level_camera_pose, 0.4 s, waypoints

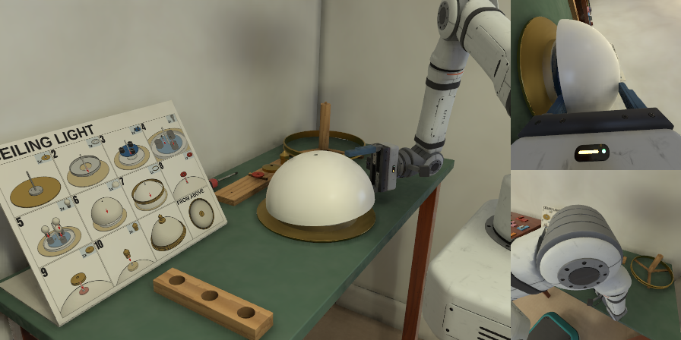R 220 410 1017, -92 -1 -39, -1 -100 5, 85. Base. Camera 497, 0 37 93, 100 1 0
R555602504408499461499400505085 B500500500

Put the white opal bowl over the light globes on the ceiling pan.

R556601503406500467499400504085
